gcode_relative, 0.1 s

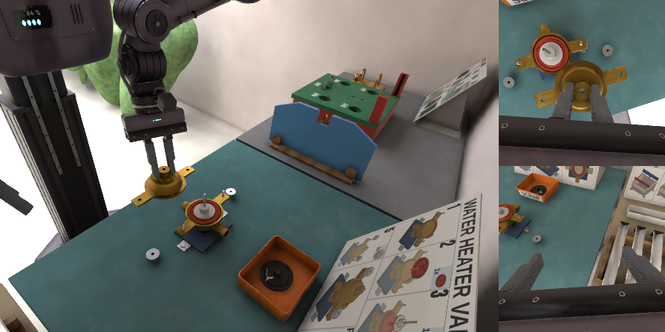R 385 -271 193, 74 30 -60, 42 -91 5, 110. L 411 13 164, 30 -12 -95, -38 -93 0, 22. Base. Camera 799 -279 548, -42 68 -61, 80 59 11

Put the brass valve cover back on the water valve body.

T2 G91 G1 X19.6 Y11.1 Z2.8 A0.0 B0.0 C0.0 S0.3
